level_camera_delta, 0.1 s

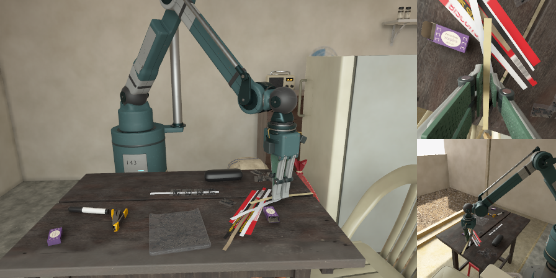R 226 434 897, 0 100 1, -39 0 92, 14. Camera 474, 0 27 96, 100 2 0

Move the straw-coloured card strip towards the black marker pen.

R499463501500500500499
